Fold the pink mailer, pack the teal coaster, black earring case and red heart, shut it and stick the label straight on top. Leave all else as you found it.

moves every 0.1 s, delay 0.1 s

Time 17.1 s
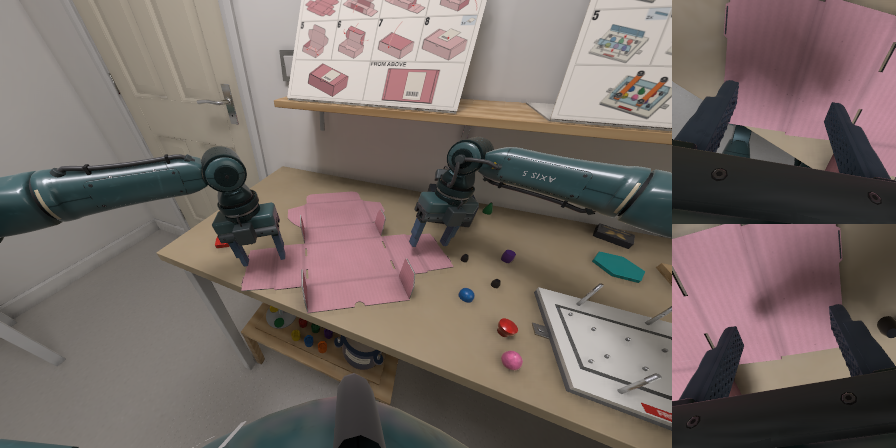C538 R555596349490599498598510515071e605537290 L458596336510599502598489514071e390538292

R504517502501500499500 L496517501
R500509501 L500509500
hold
R500503500
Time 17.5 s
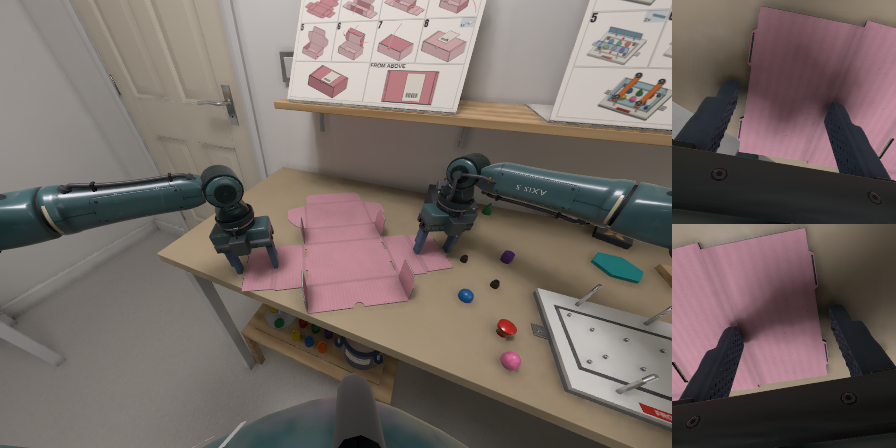C538 R558603351492600499599508515071e605540290 L454603337508600502599491514071e389541292

hold
R499503500 L501503500
R494503500 L505503501
R489503500 L508503502
R488501500500500499500 L509502502499500501500
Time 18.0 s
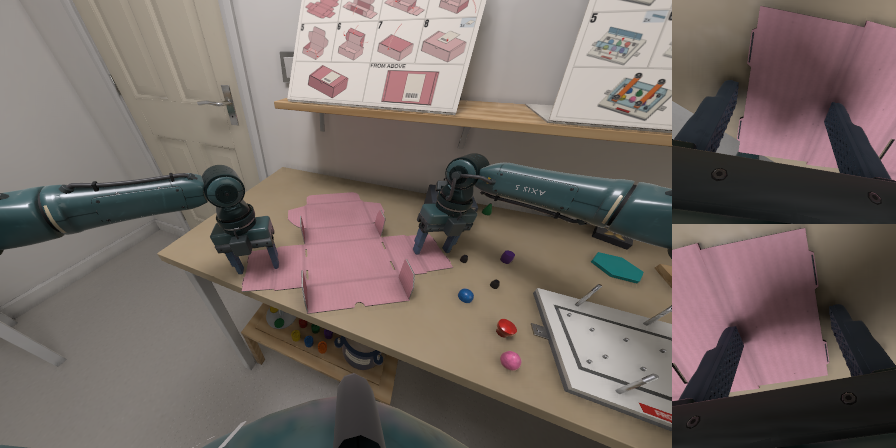C538 R558604351493600499599507515073e605540290 L454603337507600502599492514073e390541292

R491499500501500496500 L507500501499501505500
R496496500501500491500 L505496501499501509500
R495493500502500487500 L505493501499500512500
R494491499502500485500 L506491501498500514500
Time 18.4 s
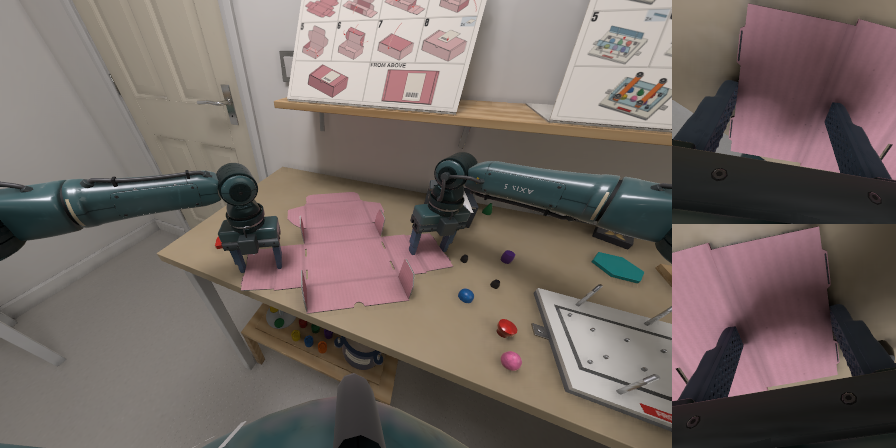C538 R556603351505600501599495514073e600537294 L456602337496600499599504514073e397539298

R492489499502500486500 L507489500498500515500
R490488499502500488500 L509488501499501512500
R488487498501500491500 L511488501499501509500
R485488498500499495500 L514488501499500505500
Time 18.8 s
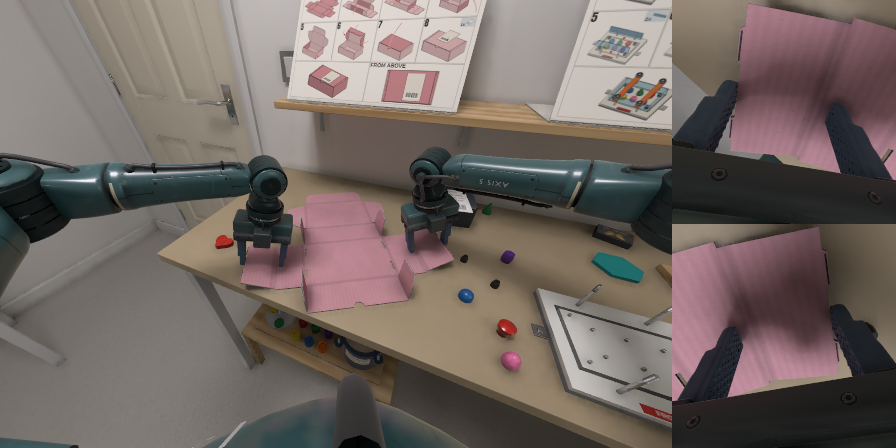C538 R555599351524597504596476513073e594533297 L457599337476597497596524514073e405536303

R485487498 L515486502500500501500
R487479498500500505500 L513479502501500495500e502488499
R486473498500500510500 L510472498502500490485
R472479496501500512500 L509473480502500490500
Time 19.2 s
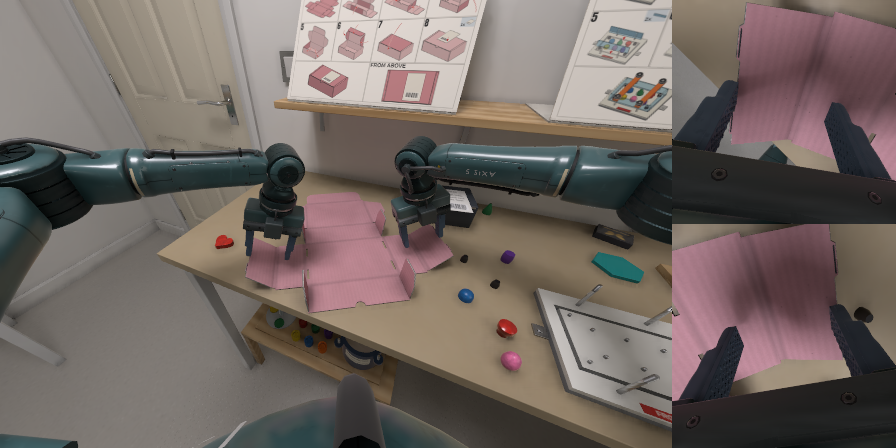C538 R549590350525597504596475513071e592529297 L462590338475597496596525514071e408530304

R454493494504499512500 L511482462501500491475
R448508494505499510500e487503507 L513490457501500492500
R450517494505499510500 L516494460501500493479
R454526495505499510500 L520498466500500494500
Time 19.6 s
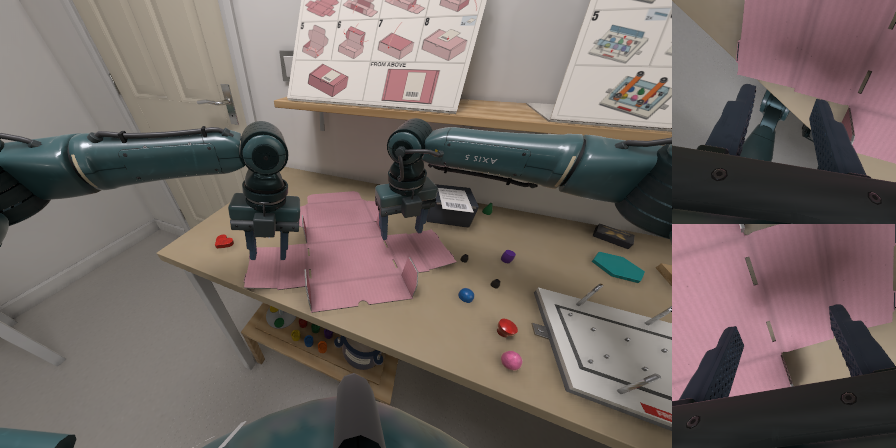C538 R530589347509599509599490514071e587530300 L468583323488599499598512514039e402529300

R459529496504499509500 L523503471500500495480
R475519497502500505500 L525505474500500496500
R491507498501500502500 L525505475500500496479
L525505475500500496500
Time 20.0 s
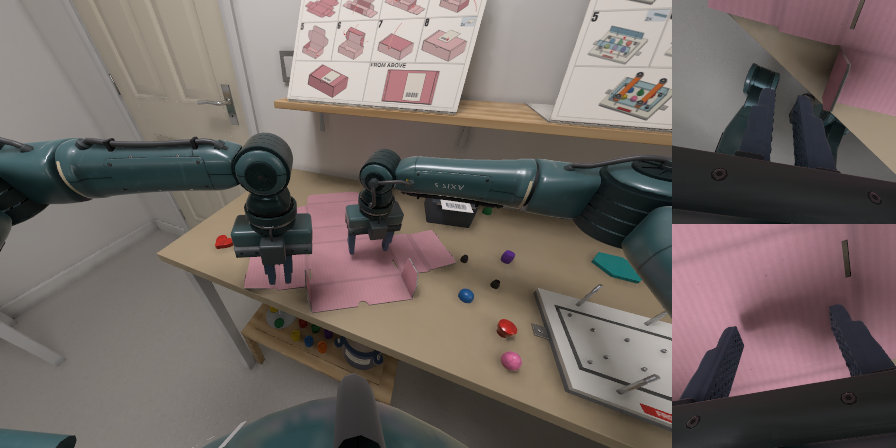C538 R517598345499599513599500514071e583535302 L476584312495600500599505514014e405529302

R501500500 L523506477500500496500e515498507
L515504486500500497500
hold
hold
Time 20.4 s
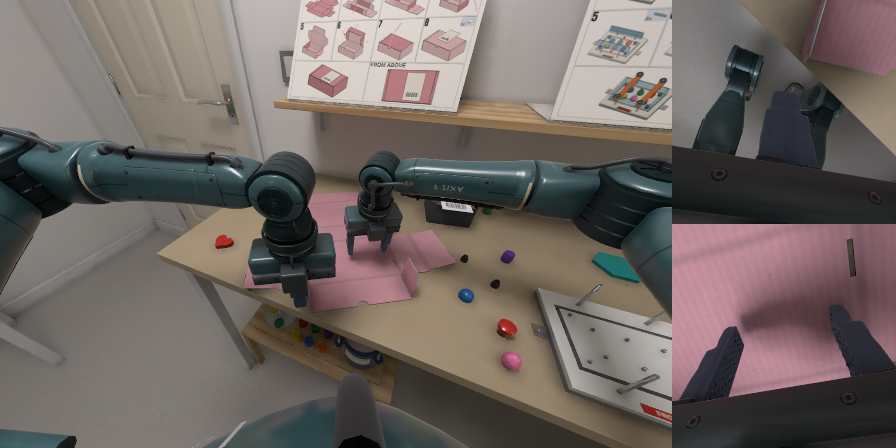C538 R516598345498599514599500514071e583535302 L486586303500600500599500514000e410529305

hold
R502508501 L504511502
R503516501 L507523504500499500500
R503520500500499500500 L505532505
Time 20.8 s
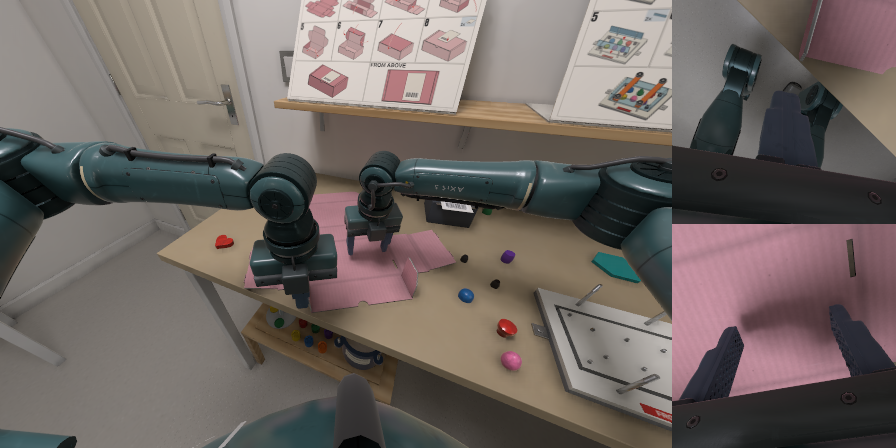C538 R517600346498599514599500514071e584537302 L487589303500600500599500515000e412532306

R503517500 L501532505
R502512500 L499518506
L499501509
L499489511499500500500
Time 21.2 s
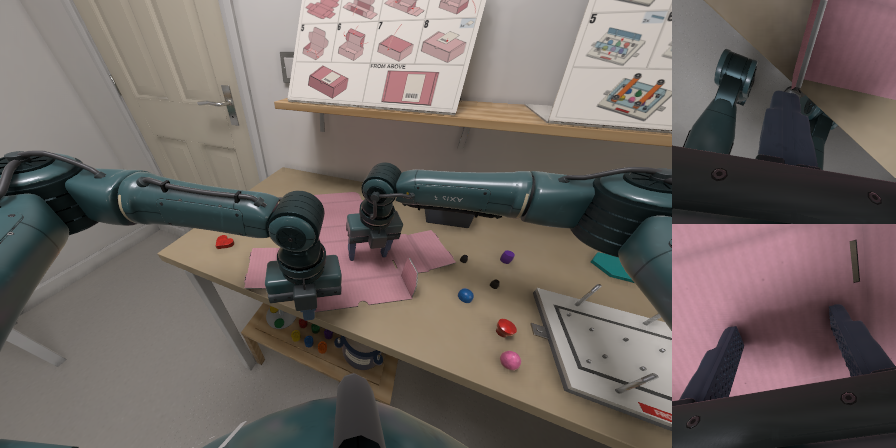C538 R517603346497599515599501515071e584538302 L488599305500600500599500515000e413536307

L499483512498500500500
L498482514497500499500
L497483518497499499500
R502513499499499498500 L497486521497499500500
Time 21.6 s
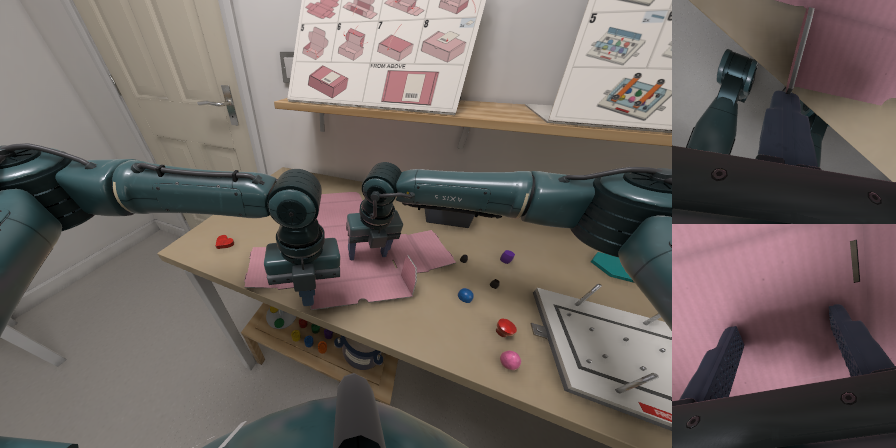C538 R517603346496599515599501515071e584538302 L487593310501600497599500515000e411534307

L497489524498500500500
L496494526498500500500
L495499528498499500500
L496504528498500500500e502501501
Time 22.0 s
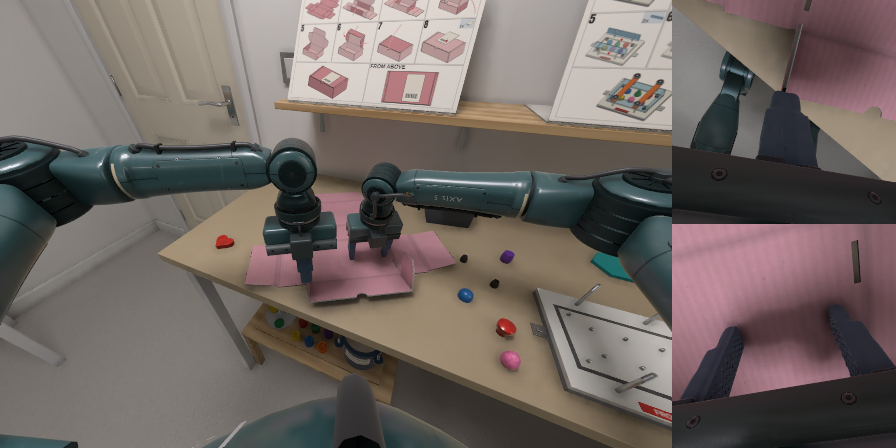C538 R517603347497599515599501514071e584538302 L486586318502600492599500515000e411533307

L496508526498500500500e504503502
L496512522498500500500e503506502
L496515519497500500500e505507503
L497516515
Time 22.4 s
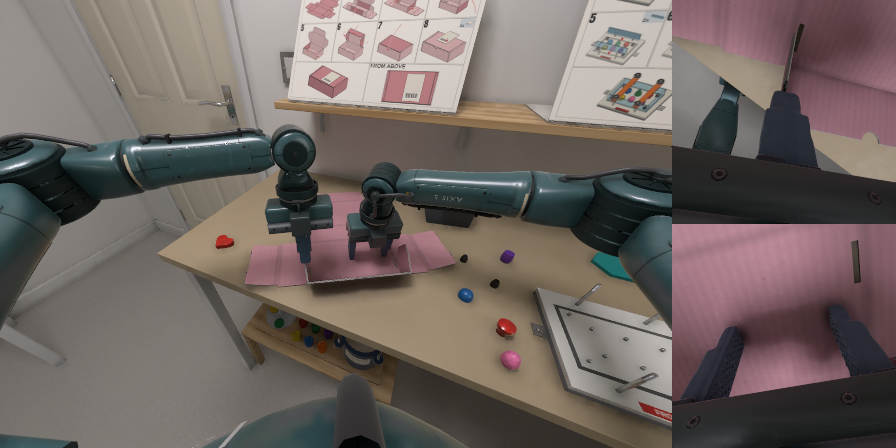C538 R517603346497599515599501514071e584538302 L484585329503599489599499516000e413533307

L497514514
L495505524506500502500
L493495537514500503500
L494490546515500502500
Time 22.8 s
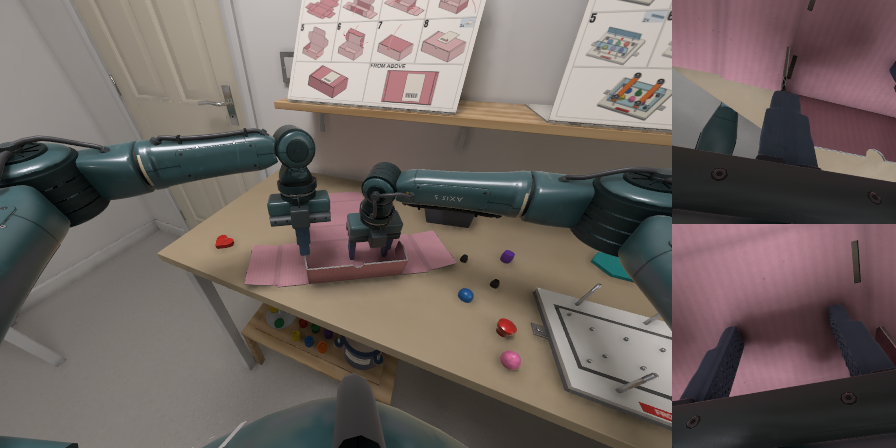C538 R517603346497599515599501514071e584538302 L483587336502600491599500516000e414533308

L493493550512500502500
L493499552510500502500e513496504
L493504550509500501500e514499505
L494513544507500501500e513507505
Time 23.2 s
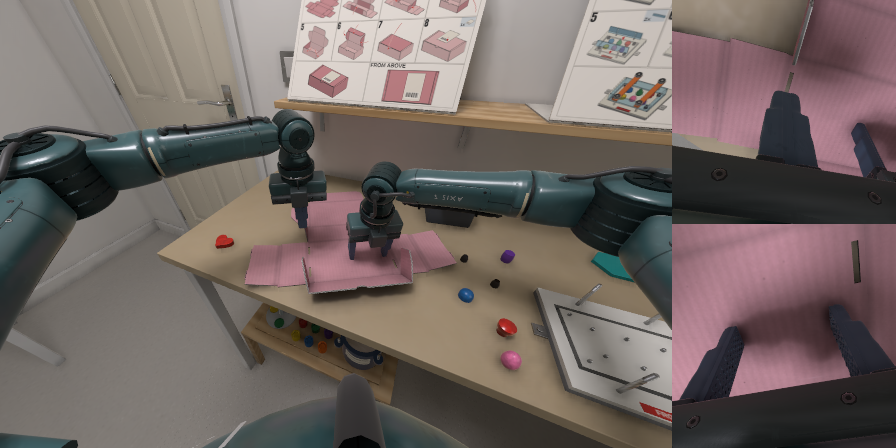C538 R517603346497599515599501514071e584538302 L480584356498599510599500516000e418531309

L494524539504500501500e516511506
L495532535e516517505
L494541532e517522505
Re497501501 L498540516
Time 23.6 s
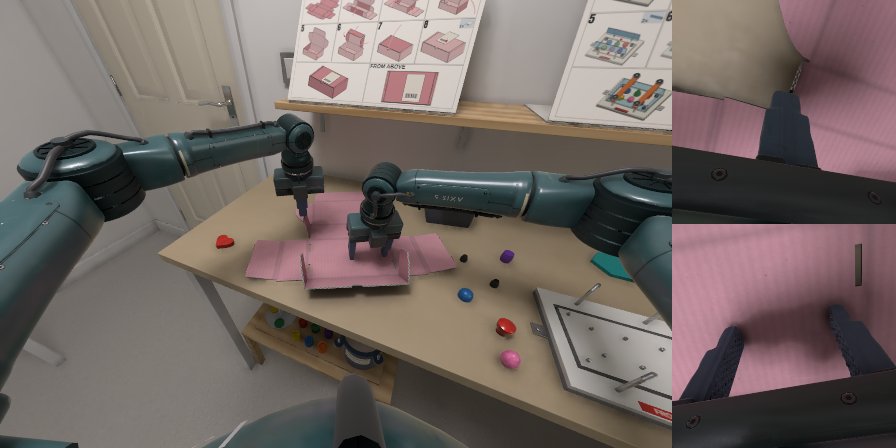C538 R517603347497599516599501514071e584539303 L477588373498599517599500516000e425534312

L508522496500501499500
L504492489504500500500
L501484488506500501500
L502483488506500501500
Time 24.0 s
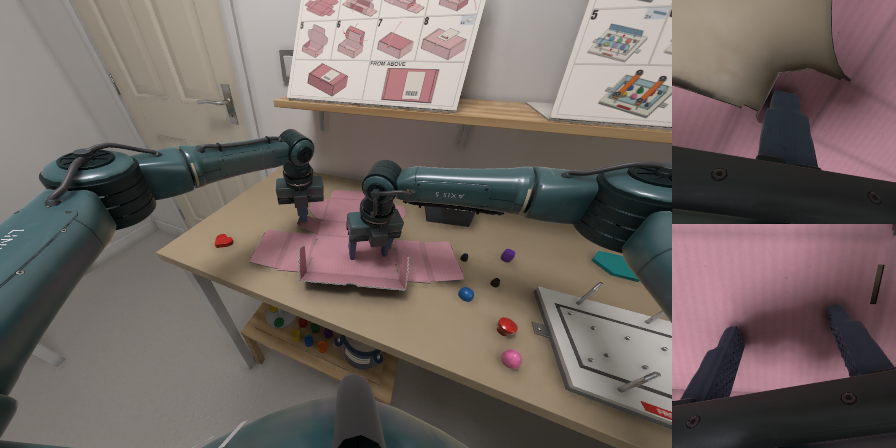C538 R517602346497599514599501515070e584537302 L477595374497598519599500516000e425536311

L503485486506500501500
R501512501 L502487484506500501500
L502490482505500501500
L503493480505500501500
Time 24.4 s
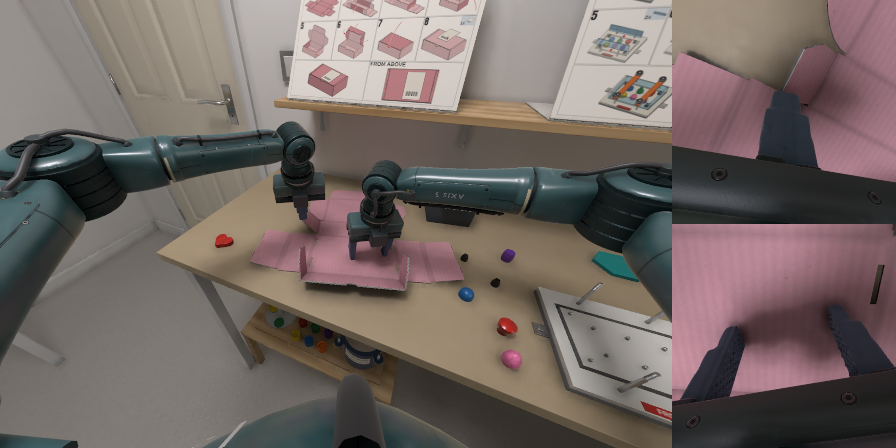C538 R517602346497599514599501515070e584537302 L478587366495595530599500515000e417531308

L504496479506500501500
L504499479506500501500
L503503480505500501500
L503506482504500500500
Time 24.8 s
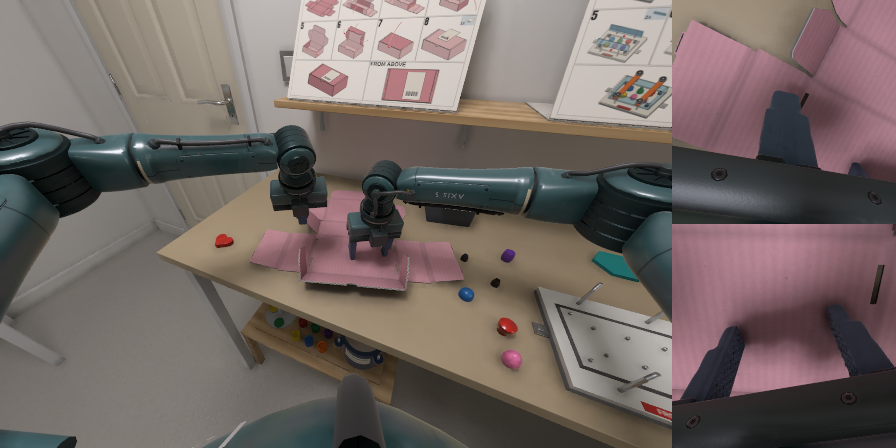C538 R517602346497599514599501515070e584537302 L480585357494592539599500515000e413529307

L502507485504500500500e496496498
L502508487504500501500e497497499
L502507489503500501500
L501505494
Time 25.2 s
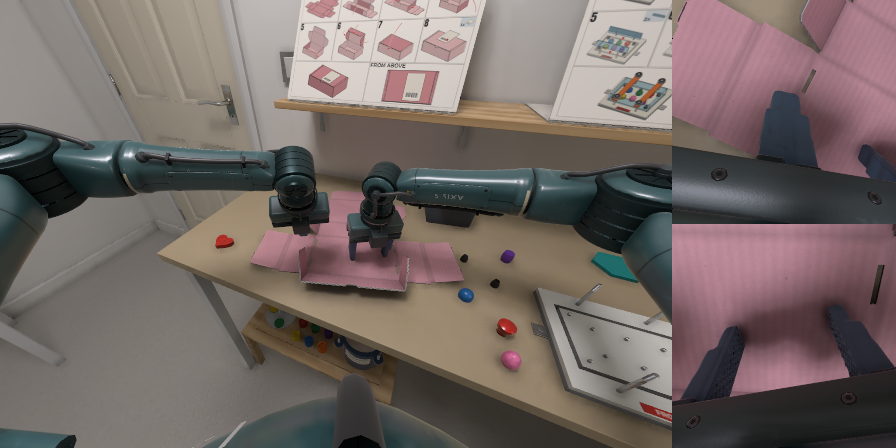C538 R517603346497599514599501515070e584537302 L480588351493589544599500515000e412529306

hold
hold
L500501501500500500500
hold
R501513501 L502497498494504500500
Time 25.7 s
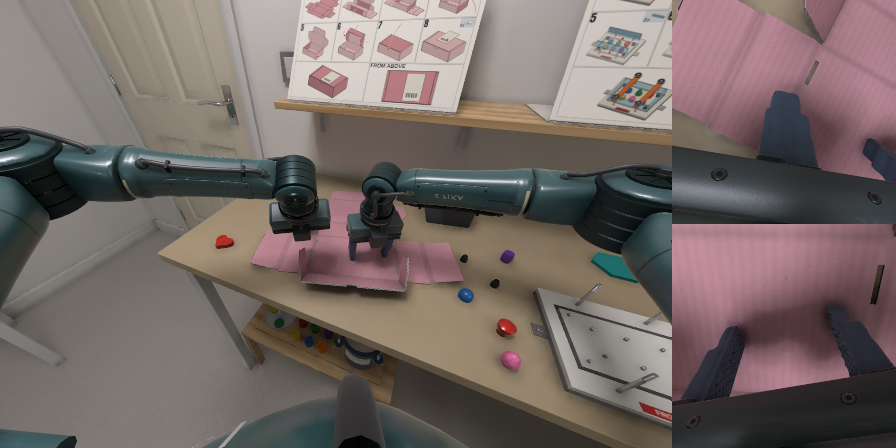C538 R517603346497599514599501515070e584537302 L481589349493589545599500515000e412530306

R501514501 L505489494484512500500
L505484488479516499500
R501515501 L504483482479515499500
L502486474481511500500
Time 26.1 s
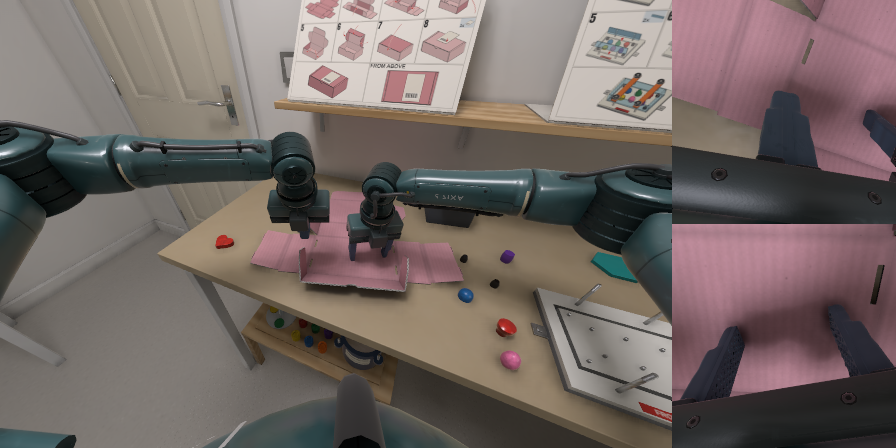C538 R517603346497599514599501515070e584537302 L482583344500597525600501498000e411528306

L499489465484506501500
L497496461488503501500
L496506463492501501500e492500496
L496519468494500501500e492505497
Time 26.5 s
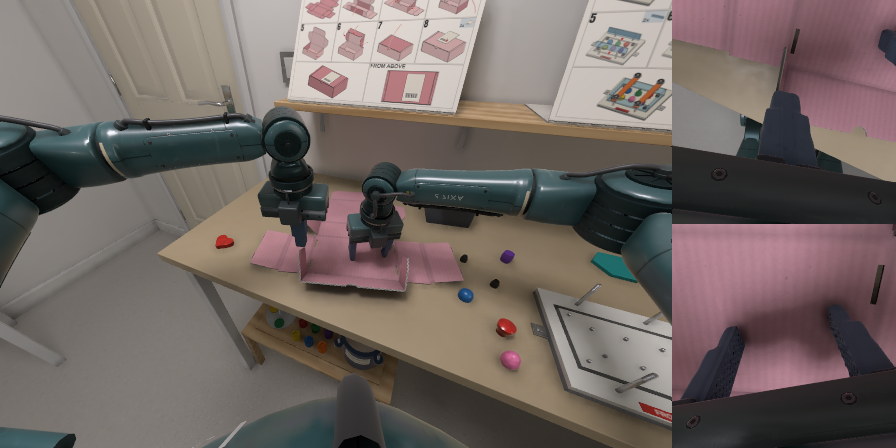C538 R517603346497599514599501515070e584537302 L482579331501600506599500489000e410528305

L496531475e491511498
L498530486497499500500
L501515501496500500500
L502501513495500500500
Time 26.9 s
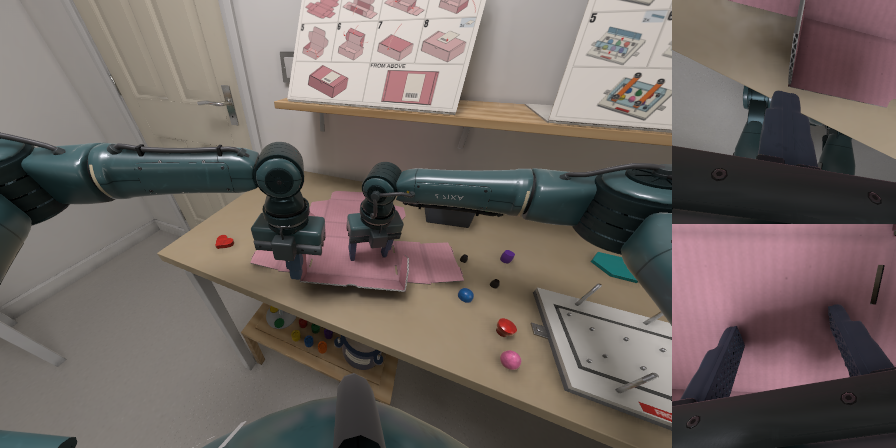C538 R517603346497599514599501515070e584537302 L481589319500600500599500490000e407531304

L502493520496500500500
L502492522496500501500
L502494524497500501500
L503498525497500500500
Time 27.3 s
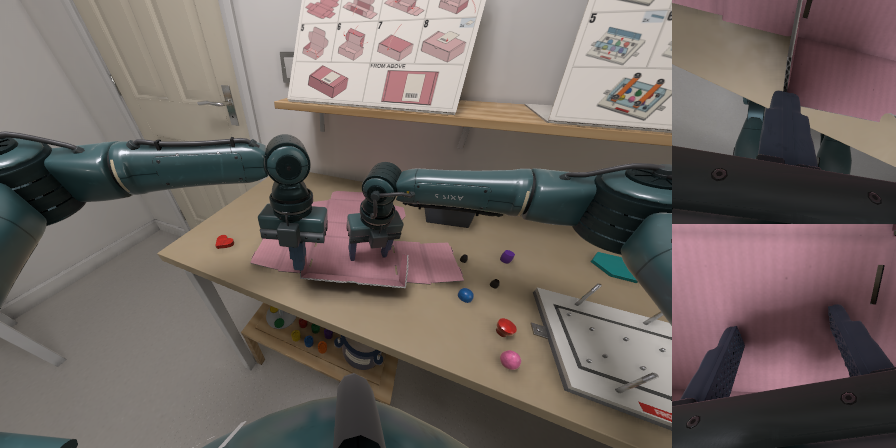C538 R517603346497599514599501515070e584537302 L482587326499600493599500489000e410531306

L503502525497500500500
L503505524498500500500
L502507521498500500500
L501509518498500501500
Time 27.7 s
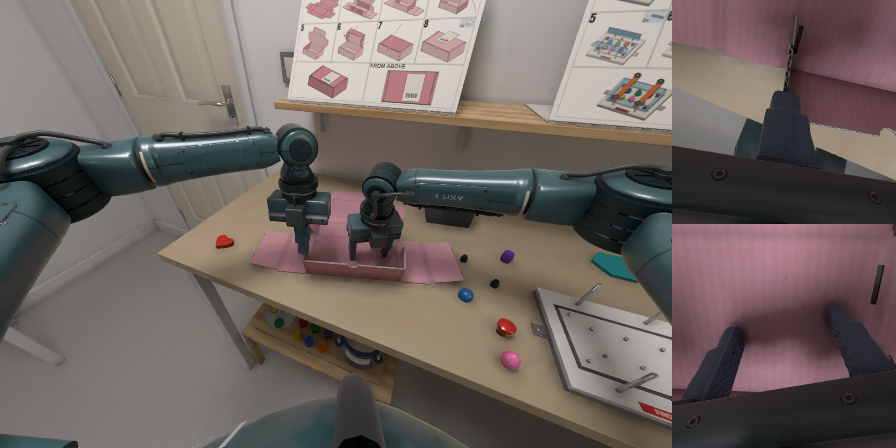C538 R517603346497599514599501515070e584537302 L483587336499599489599500489000e417533309

L501509516
L501508512499500500500
hold
L500506504
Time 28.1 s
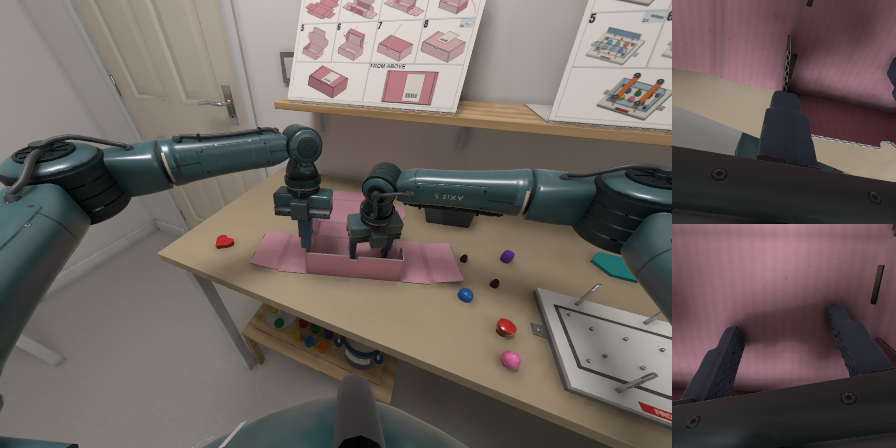C538 R517603346497599514599501515070e584537302 L483588341499599486599500489000e420534310

hold
hold
L499494514506499498510e497491498
L498483526510499495523
L496483531508500492500
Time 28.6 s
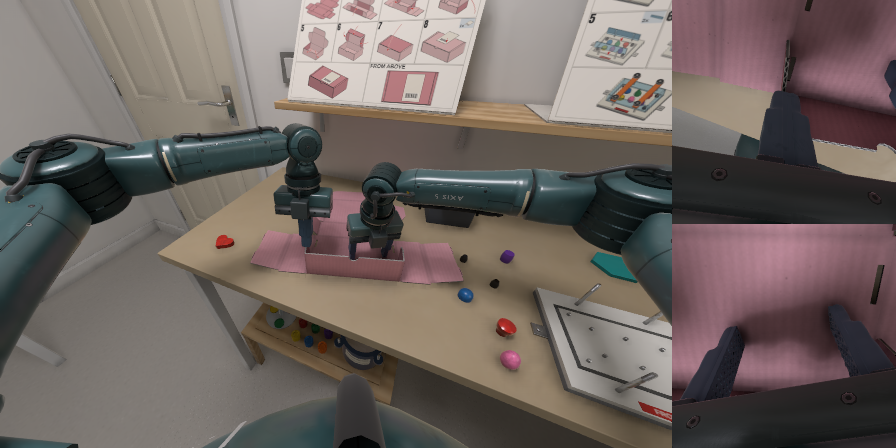C538 R517603346497599514599501515070e584537302 L483586345501600492599498490004e418531309

L495491532504500490529
L494498533502500490500
L495501534501500490527
L496505535500500490500
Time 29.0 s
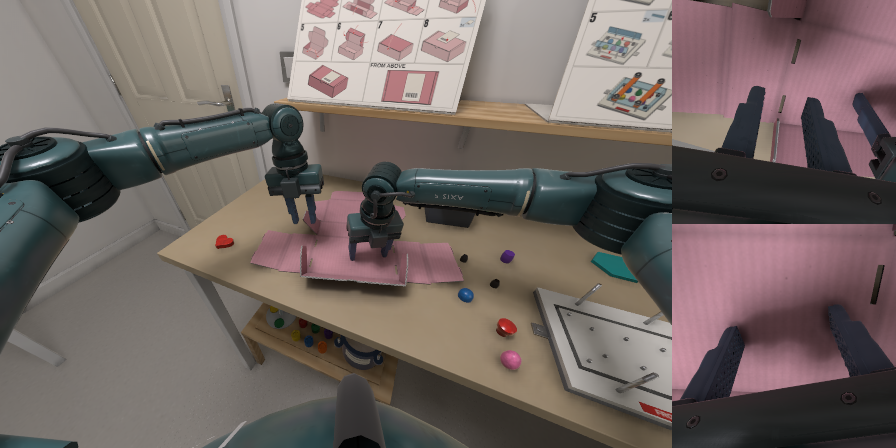C538 R517603346497599514599501515070e584537302 L481582357513599498599487490036e417533309

L498510535500500490515
L501522528499500490500
L505530520499500489500
L511521510499500490500e504514502
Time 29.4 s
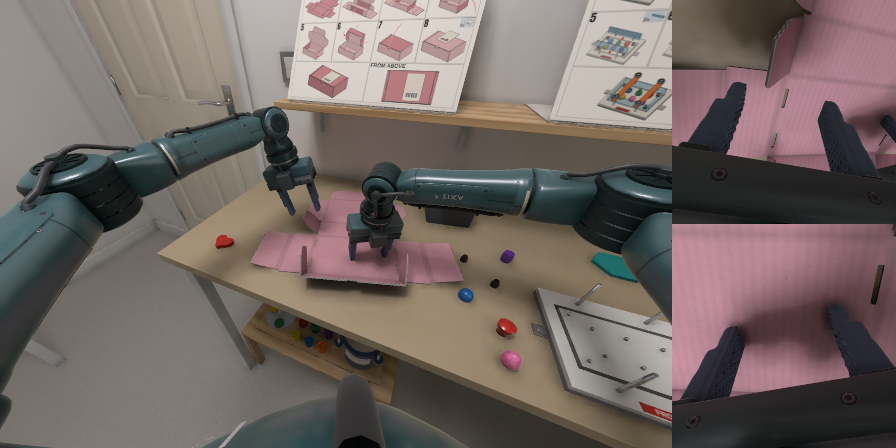C538 R517603346497599514599501515070e584537302 L480588371530595497595470490060e422542311

L516505503499500492492e503503501
L517496500499499493500e502501500
L515495500499499494482
L516499499500500496500
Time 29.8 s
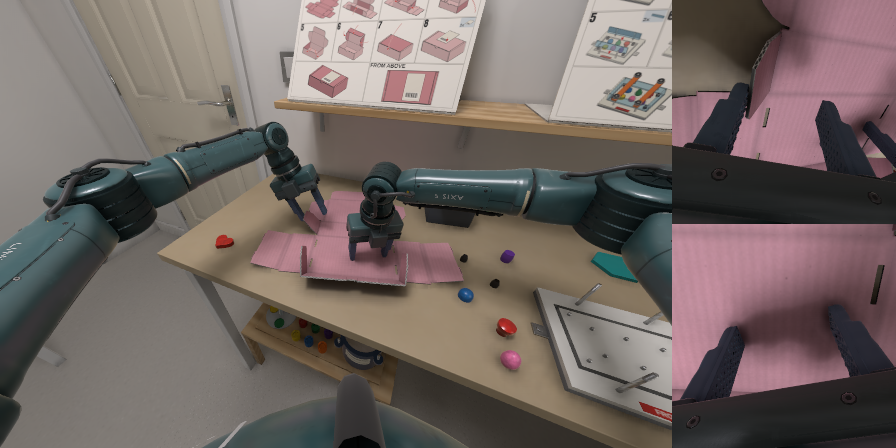C538 R517603346497599514599501515070e584537302 L486590372541591496591459491052e423543311

L517503499500500499496
L520505499
L521508499
L520512499
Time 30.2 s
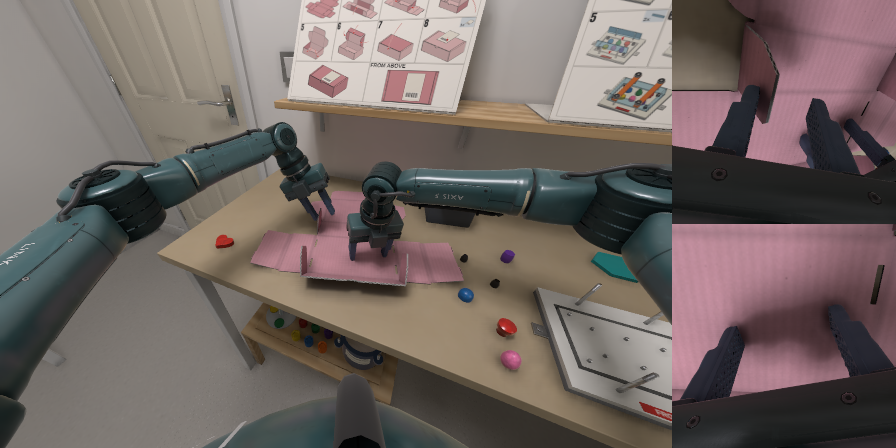C538 R517603346497599514599501515070e584537302 L494590371543590496590456491040e428544312

L517516500
L514520500
L509521500
L505515501
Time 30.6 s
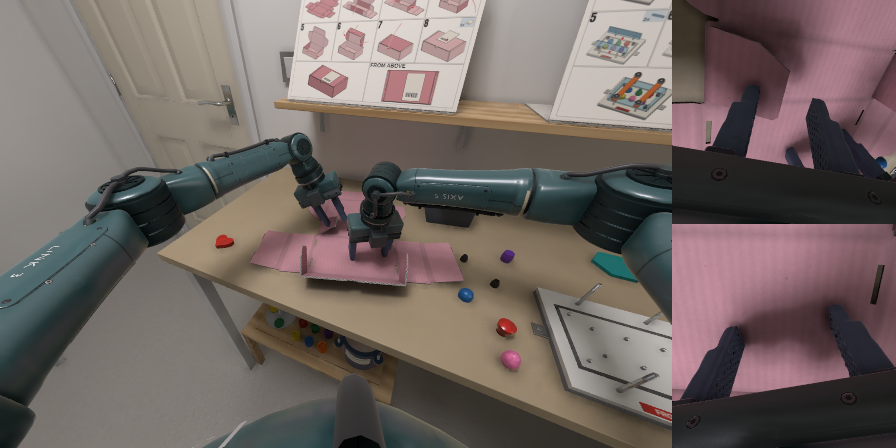C538 R517603346497599514599501515070e584537302 L501596371543590496590456491039e432547313

L501506502
L496493502
L492482502500500500504
L485477503500500503500
